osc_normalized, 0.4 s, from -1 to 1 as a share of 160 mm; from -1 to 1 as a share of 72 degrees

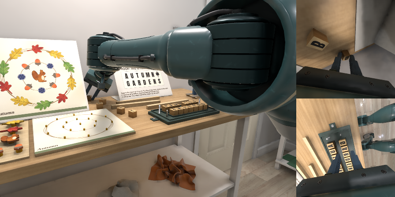R 369 -37 83, 1 0 -100, -100 2 -1, 32. L 737 273 26, 54 29 -79, 30 81 50, 25. Base. Camera -133 480 234, 83 -49 -25, -51 -86 2

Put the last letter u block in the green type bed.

[-0.078, -0.656, 0.040, -0.001, 0.000, -0.116, 0.42, -0.160, -0.090, 0.238, -0.031, 0.000, 0.024, 1.00, 0.000, 0.000, 0.000]
